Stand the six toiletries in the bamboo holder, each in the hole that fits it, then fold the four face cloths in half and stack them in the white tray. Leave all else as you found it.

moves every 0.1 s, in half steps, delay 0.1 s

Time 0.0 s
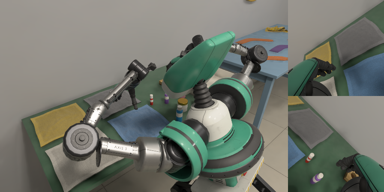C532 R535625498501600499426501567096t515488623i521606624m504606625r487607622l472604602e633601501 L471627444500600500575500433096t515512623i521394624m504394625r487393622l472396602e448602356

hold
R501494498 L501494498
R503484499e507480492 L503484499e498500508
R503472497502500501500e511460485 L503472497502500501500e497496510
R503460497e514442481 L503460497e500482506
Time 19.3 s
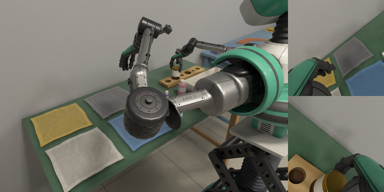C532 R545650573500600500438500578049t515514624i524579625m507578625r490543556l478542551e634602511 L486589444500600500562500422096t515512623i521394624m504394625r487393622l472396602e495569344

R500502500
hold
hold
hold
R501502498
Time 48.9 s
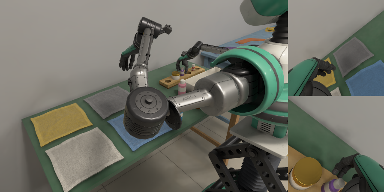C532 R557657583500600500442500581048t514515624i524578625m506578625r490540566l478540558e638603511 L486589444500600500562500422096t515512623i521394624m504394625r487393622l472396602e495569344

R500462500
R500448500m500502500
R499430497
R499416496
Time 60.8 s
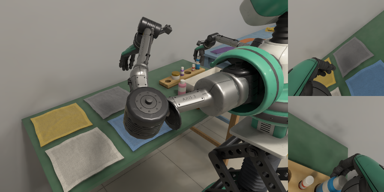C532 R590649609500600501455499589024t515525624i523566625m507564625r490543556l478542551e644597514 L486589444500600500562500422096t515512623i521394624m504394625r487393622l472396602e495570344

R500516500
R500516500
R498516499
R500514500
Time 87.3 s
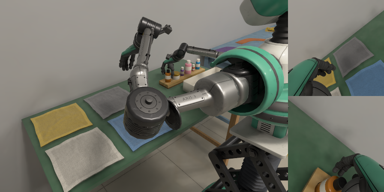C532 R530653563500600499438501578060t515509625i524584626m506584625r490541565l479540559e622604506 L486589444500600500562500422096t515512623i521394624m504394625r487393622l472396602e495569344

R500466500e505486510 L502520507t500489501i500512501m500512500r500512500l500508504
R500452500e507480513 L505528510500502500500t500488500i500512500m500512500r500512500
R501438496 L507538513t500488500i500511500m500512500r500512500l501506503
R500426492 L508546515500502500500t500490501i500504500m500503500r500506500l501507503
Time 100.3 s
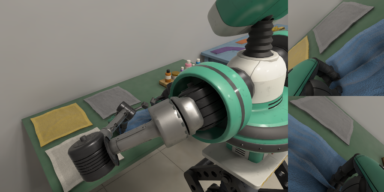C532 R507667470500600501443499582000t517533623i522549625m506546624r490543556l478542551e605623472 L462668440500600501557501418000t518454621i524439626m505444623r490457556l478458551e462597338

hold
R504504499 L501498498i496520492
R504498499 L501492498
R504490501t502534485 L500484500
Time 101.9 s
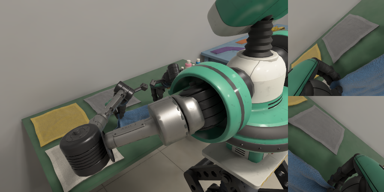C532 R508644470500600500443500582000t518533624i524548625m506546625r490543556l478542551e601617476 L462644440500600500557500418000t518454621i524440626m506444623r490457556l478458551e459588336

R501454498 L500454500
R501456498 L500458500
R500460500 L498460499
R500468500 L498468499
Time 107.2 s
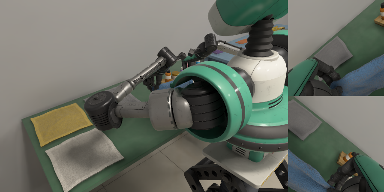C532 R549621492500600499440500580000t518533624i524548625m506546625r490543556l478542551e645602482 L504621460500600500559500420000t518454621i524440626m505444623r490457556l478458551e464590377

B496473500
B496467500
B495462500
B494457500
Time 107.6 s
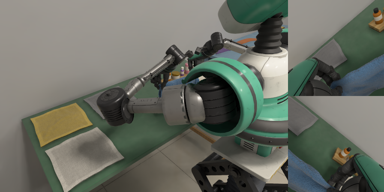C532 R559621498500600499440500580000t518533624i524548625m506546625r490543556l478542551e654602487 L513621466500600500559500420000t518454621i524440626m505444623r490457556l478458551e473590383

B494453500
B494449500
B493447500
B492445500
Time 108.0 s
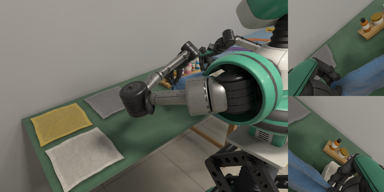C532 R573621506500600499440500580000t518533624i524548625m506546625r490543556l478542551e671602498 L528621475500600500559500420000t518454621i524440626m505444623r490457556l478458551e490590393

B493444499
B493443499
B493444500
B492445500
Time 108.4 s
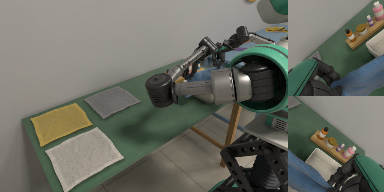C532 R594621519500600499440500580000t518533624i524548625m506546625r490543556l478542551e692602510 L549621487500600500559500419000t518454621i524440626m505444623r490457556l478458551e511590406

B493447500
B493450500
B494454500
B494458500
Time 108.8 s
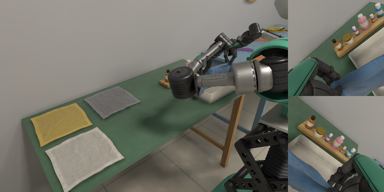C532 R616621532500600499440500580000t518533624i524548625m506546625r490543556l478542551e711602522 L571621501499600499559500420000t518454621i524440626m505444623r490457556l478458551e530590417

B495462500
B496467500
B497473500
B497479500
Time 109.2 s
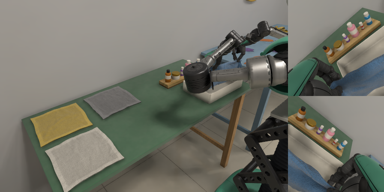C532 R631621541500600499440500580000t518533624i524548625m506546625r490543556l478542551e726602530 L586621510499600499559500420000t518454621i524440626m505444623r490457556l478458551e545590426

B498486500
B499493500
hold
hold
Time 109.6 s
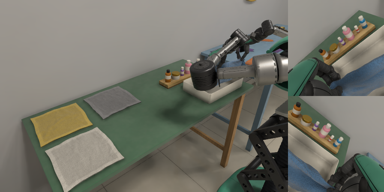C532 R637621545500600499440500580000t518533624i524548625m506546625r490543556l478542551e731602534 L591621513499600499559500420000t518454621i524440626m505444623r490457556l478458551e550590429

hold
hold
hold
hold
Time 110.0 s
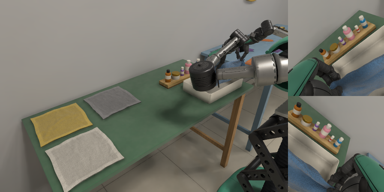C532 R636621544500600499440500580000t518533624i524548625m506546625r490543556l478542551e731602534 L591621513500600500559500420000t518454621i524440626m505444623r490457556l478458551e550590429

hold
hold
L500500500
hold
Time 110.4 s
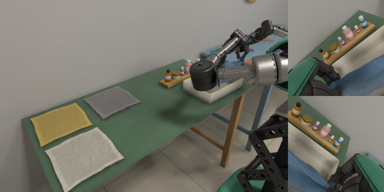C532 R636621544500600499440500580000t518533624i524548625m506546625r490543556l478542551e731602534 L591621513500600500559500420000t518454621i524440626m505444623r490457556l478458551e550590429

hold
hold
hold
hold
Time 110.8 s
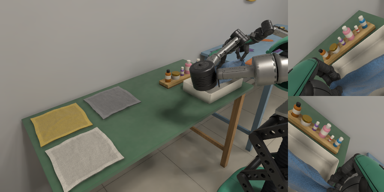C532 R636621544500600499441500580000t518533624i524548625m506546625r490543556l478542551e731602534 L591621513500600499559500420000t518454621i524440626m505444623r490457556l478458551e551590430

hold
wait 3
R501498498
R501500498
R499506502 L497506501
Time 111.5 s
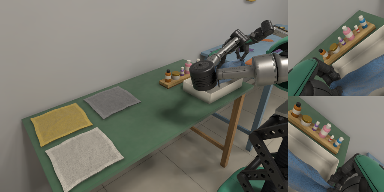C532 R636621544500600499441500580000t518533624i524548625m506546625r490543556l478542551e731602534 L591621513500600499559500420000t518454621i524440626m505444623r490457556l478458551e550590429

R496514505 L495514503
R496524507 L492524506
R494532506503500499500 L491530508
R496536507 L492536506501500498500
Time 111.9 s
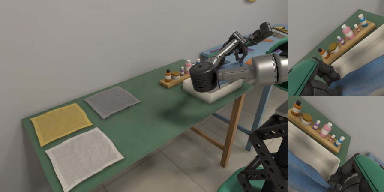C532 R635625545500600499441501580000t518533624i524548625m506546625r490543556l478542551e731603533 L590625514500600499559500420000t518454621i524440626m505444623r490457556l478458551e551591429

R498536506 L495536503
R499538502 L498536499
R502536501 L500538500
R502538501 L500538500
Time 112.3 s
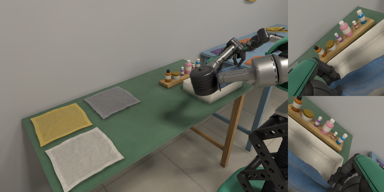C532 R634633546500600500441500580000t518533624i524548625m506546625r490543556l478542551e732605532 L589632515500600500559500419000t518454621i524440626m505444623r490457556l478458551e551594427

R501538503 L498538499
R499536504 L497536501
R495532509 L494534506e501506498
R491528516 L487528515
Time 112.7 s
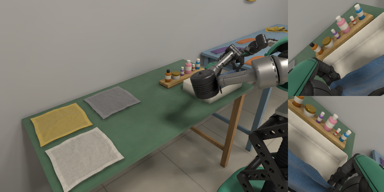C532 R634641546500600500441500581000t518533624i524548625m506546625r490543556l478542551e733607530 L589640515500600500559499419000t518454621i524440626m505444623r490457556l478458551e552597426

R485522522 L481522521
R482518526 L480518525
R481518528 L480518525
R483520526 L480520523
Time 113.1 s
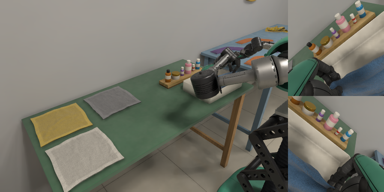C532 R630646551500600500441500580000t518533624i524548625m506546625r490543556l478542551e731609530 L585645520500600500559500419000t518454621i524440626m505444623r490457556l478458551e552598427

R484522524 L482522524
R485520521 L483520520
R488516517 L486516517
R491510514 L490512512
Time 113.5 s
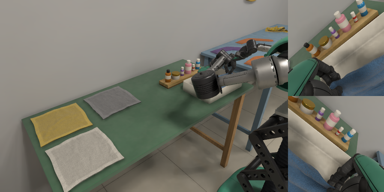C532 R627650555500600500441500580000t518533624i524548625m506546625r490543556l478542551e727612530 L582649524500600499559499419000t518454621i524440626m505444623r490457556l478458551e554600429

R495508511 L493508508
L494504505
L497502501
hold
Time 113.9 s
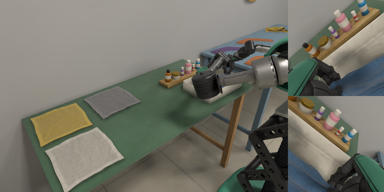C532 R625651557500600500441500580000t518533624i524548625m506546625r490543556l478542551e725613530 L580651526500600500559500420000t518454621i524440626m505444623r490457556l478458551e554600430

hold
R499504504 L497504503
R495508509 L494510506
R491514516 L490516512
R490518520 L486520517
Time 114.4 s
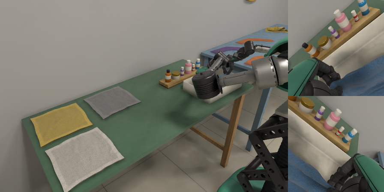C532 R625652558500600500441500580000t518533624i524548625m506546625r490543556l478542551e725613530 L580652527500600500559500420000t518454621i524440626m505445623r490457556l478458551e555600430

R489520522500498500500 L484522518
R489520522 L484522518502498501500e505500510
R487520521500500500500 L486520519
R487522521 L484520518
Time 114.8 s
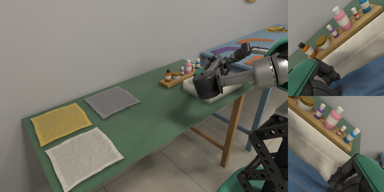C532 R622656561500600500440500580000t518533624i524548625m506546625r490543556l478542551e722614529 L577656530500600500559500420000t518454621i524440626m505445623r490457556l478458551e556601432

R487522521 L484522518
R488520519 L484522518
R490518518 L485518516
R493514515 L488516513
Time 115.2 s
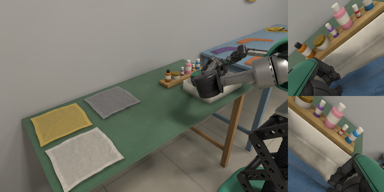C532 R619661565500600499440501580000t518533624i524548625m506546625r490543556l478542551e718616529 L574660534500600500560500420000t518454621i524440626m505445623r490457556l478458551e558602434

R495510511 L491512510
R497508510 L494508506
R498504506
hold
